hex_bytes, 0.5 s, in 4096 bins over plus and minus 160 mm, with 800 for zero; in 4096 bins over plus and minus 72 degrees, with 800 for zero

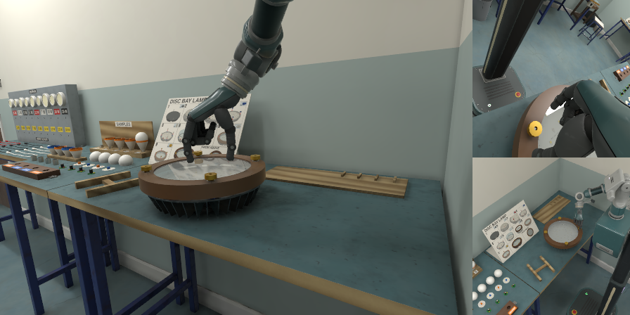R -60 109 552, 0 100 -1, -100 0 -3, 44, tips 15 6 124, 15 86 126, 6 43 75, -10 41 66, -22 39 60. Base. Camera 249, -1 21 98, 100 5 0

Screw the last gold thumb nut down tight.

8048008498067F92BFC257FF8737F98017827FA8038007EF800800800800800800800800800
